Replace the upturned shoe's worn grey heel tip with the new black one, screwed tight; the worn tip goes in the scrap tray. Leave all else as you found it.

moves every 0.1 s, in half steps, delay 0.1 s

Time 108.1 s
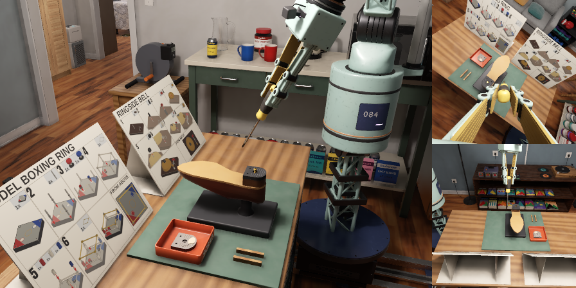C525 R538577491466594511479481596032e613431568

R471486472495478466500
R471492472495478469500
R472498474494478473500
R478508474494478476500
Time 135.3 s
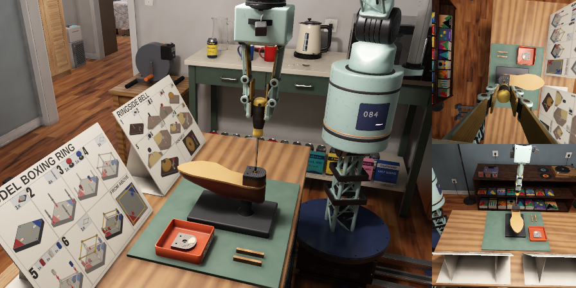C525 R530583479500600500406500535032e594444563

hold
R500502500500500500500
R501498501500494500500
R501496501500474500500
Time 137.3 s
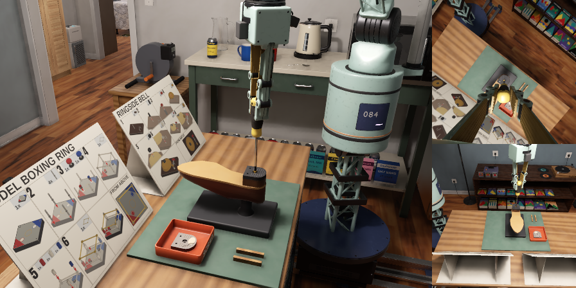C525 R530583480500600500538500407032e594444563

R499500499500420500500
R500500500500420500500
R500500500500420500500
R500500500500420500500
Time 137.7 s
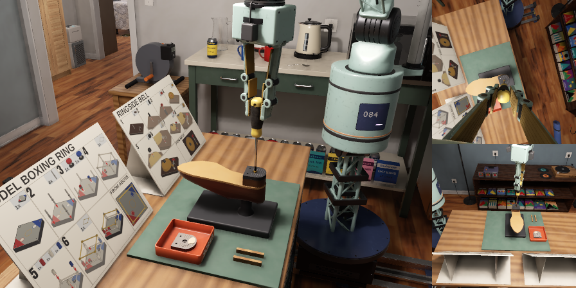C525 R530583480500600500585500447032e593444563

R500500500500420500500
R500498500500420500500
R500498500500420500500
R500500497500420500500
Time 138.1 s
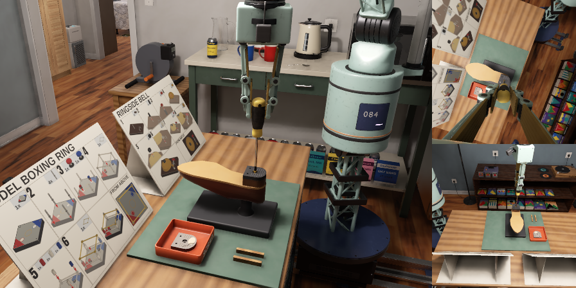C525 R530582480500600500600500507032e593444563

R501500499500420500500
R500500500500420500500
R500500500499420499500
R500500500499420499500
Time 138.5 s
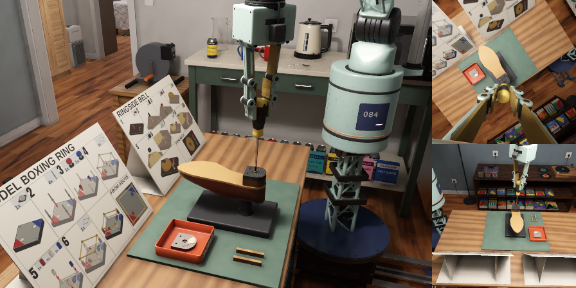C525 R530583479500600500577500564032e593445563

R500500500500420500500
R501500501499420501500
R500502500500440500500
R500506500500470500500
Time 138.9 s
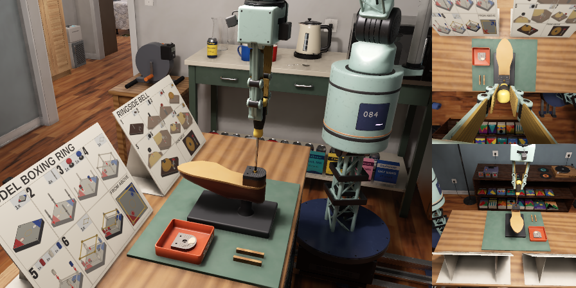C525 R530583479500600500527500596032e593444563

R500506500500510500500
R500506500500552500500
R500506500500576500500
R499506499501582499500
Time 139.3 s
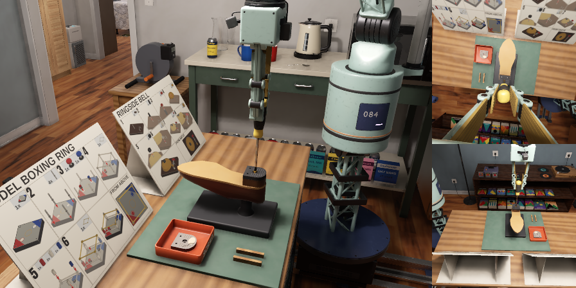C525 R530583479500600500544500590032e593445563

R500506500500582500500
R500506500500580500500
R501506501500582500500
R500506500500582500500
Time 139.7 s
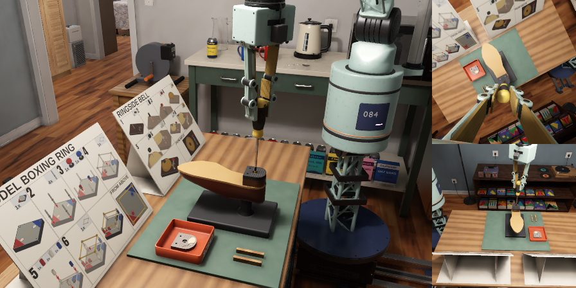C525 R530583479500600500588500548032e593445563

R499506501500580500500
R499506501500582500500
R500506500500582500500
R501506501500582500500
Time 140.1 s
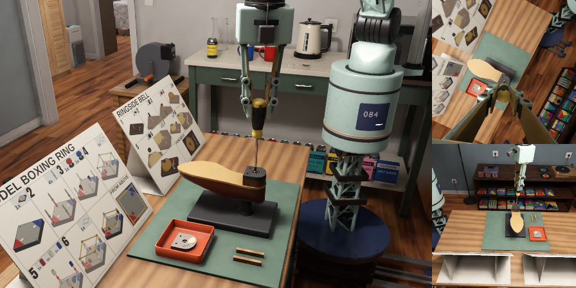C525 R530583480500600500599500488032e593445563

R501506501500582500500
R500506500500582500500
R500506500501582499500
R500506500500582500500
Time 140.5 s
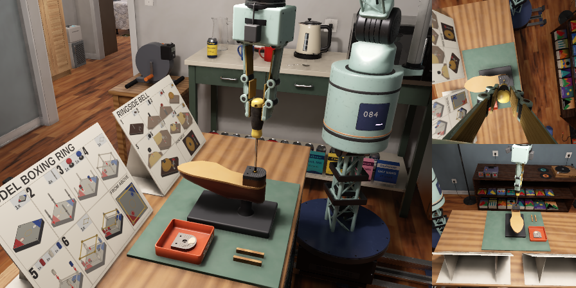C525 R530583480500600500574500432032e593445563

R501506501500582500500
R501506501500582500500
R500506500501580499500
R500506500501580499500
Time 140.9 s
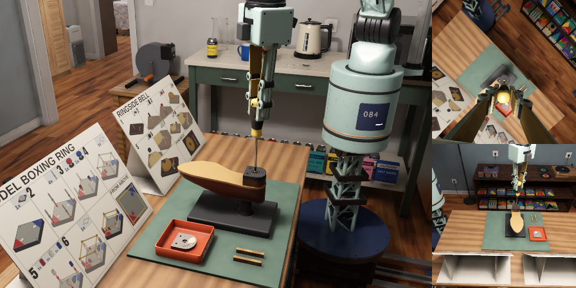C525 R530583480500600500521500402032e593444563

R500506500500582500500
R501506499500582500500
R501506499500582500500
R500506500500582500500
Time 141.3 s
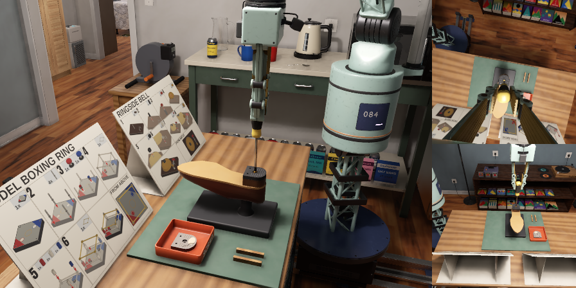C525 R530583480500600500461500408032e594444563

R500506500499582499500
R499506499499582499500
R500506497500582500500
R501506499500582500500
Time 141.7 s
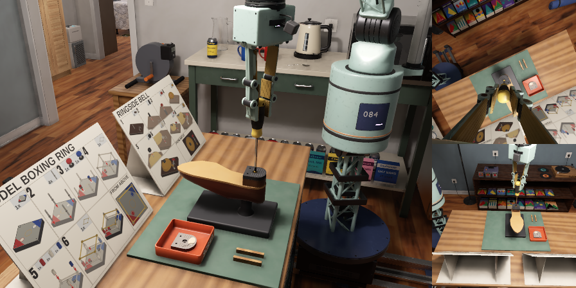C525 R530583480500600500415500448032e593445563

R500506500500582500500
R500506500499582499500
R499506499500582500500
R500506500500576500500
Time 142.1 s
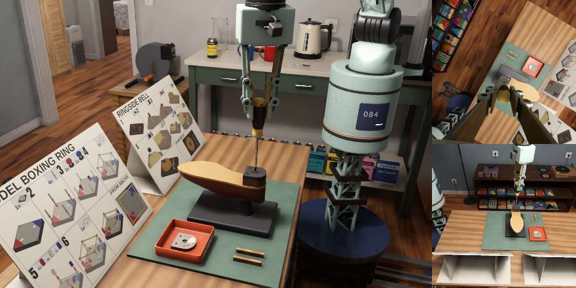C525 R530583479500600500400500507032e593445563

R500506500500546500500
R500506500500516500500
R500506500500504500500
hold
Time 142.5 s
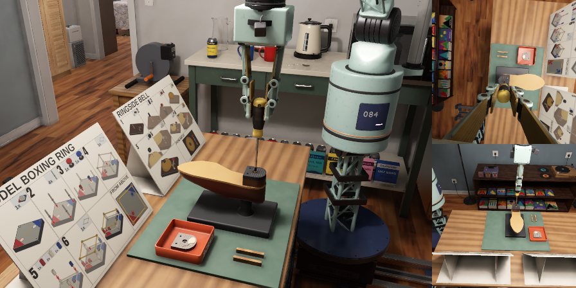C525 R530583479500600500406500534032e593445563

R500504500
R500500500500496500500
R500496500500488500500
R501496501500462500500
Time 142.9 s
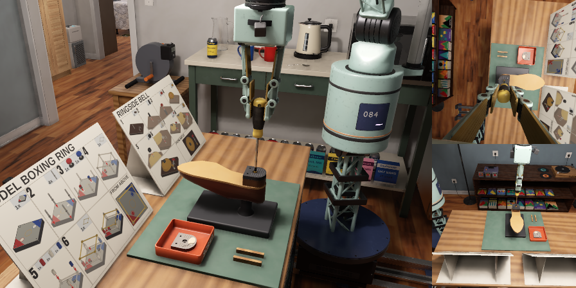C525 R530583479500600500405500532032e593445563

R499496501500436500500
R499500501500424500500
R500500500500422500500
R500500500500420500500
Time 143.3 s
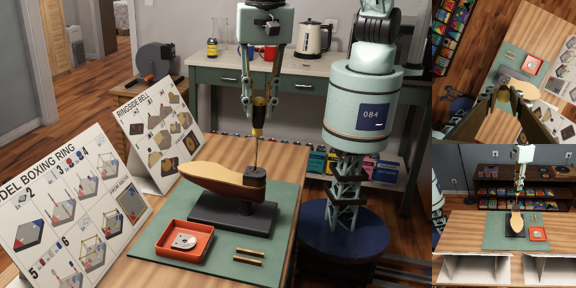C525 R530583480500600500401500484032e593444563

R500500500500420500500
R500500500500420500500
R500498500500420500500
R500500500500420500500
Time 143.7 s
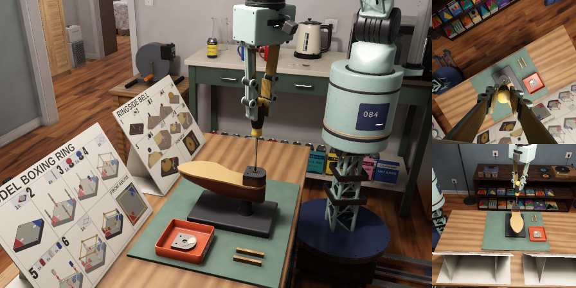C525 R530583480500600500429500429032e594444563

R499500501500420500500
R499500501500420500500
R500498500500420500500
R499500499500420500500
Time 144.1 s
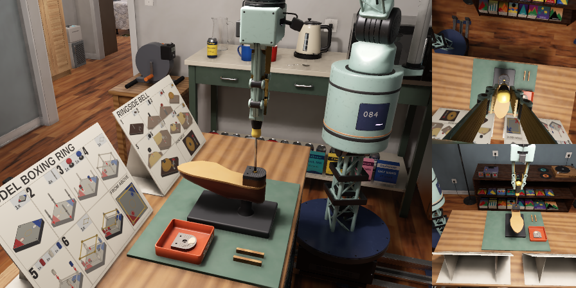C525 R530583480500600500484500401032e593444563

R499500499500420500500
R500500500500420500500
R500500500500420500500
R500500500500420500500
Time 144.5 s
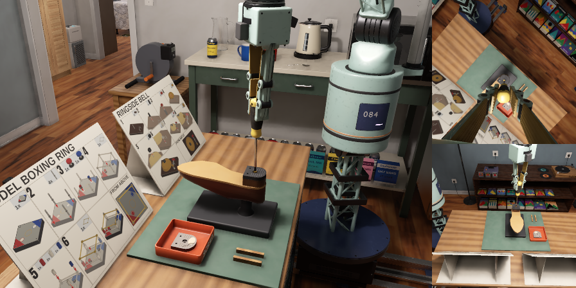C525 R530583480500600500545500411032e593445563

R500500500500420500500
R500498500500420500500
R500498500500420500500
R499500499500420500500
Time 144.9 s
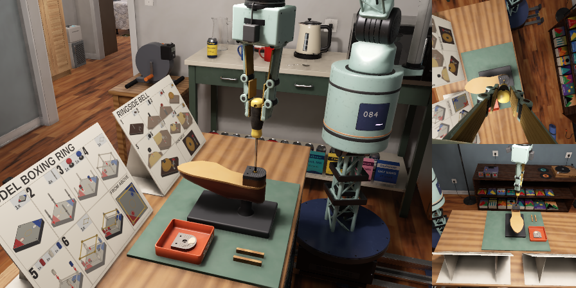C525 R530583480500600500589500454032e593444563

R500500500500420500500
R501500499500420500500
R501500499500420500500
R500500500500420500500
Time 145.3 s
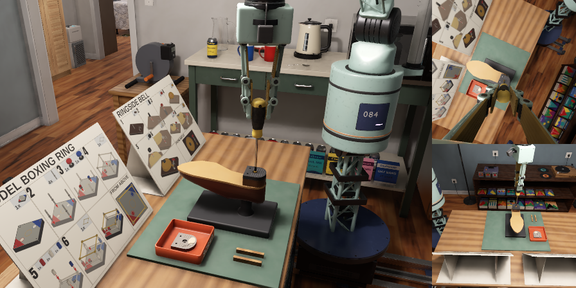C525 R530583479500600500599500514032e593445563

R500500500500420500500
R500498500499420499500
R500500500500420500500
R500500500500420500500
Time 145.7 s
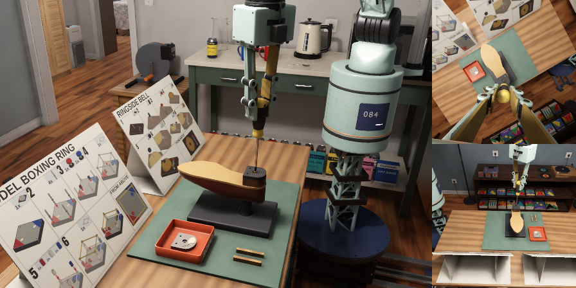C525 R530583479500600500572500569032e593445563

R501500499500420500500
R500500500500426500500
R501504501500454500500
R501506501500490500500
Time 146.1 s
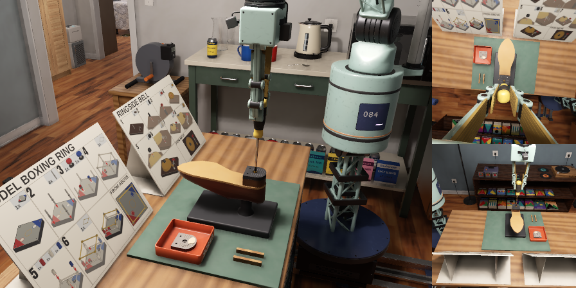C525 R530583479500600500523500597032e593445563

R500508500500532500500
R499506499501566499500
R499506499500580500500
R500506500500582500500
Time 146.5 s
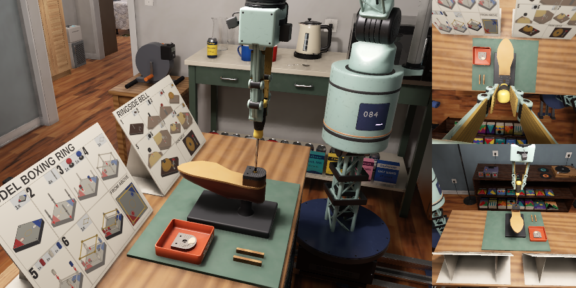C525 R530583479500600500551500586032e593445563

R499506501500580500500
R499506501500580500500
R499506501500582500500
R501506501500582500500
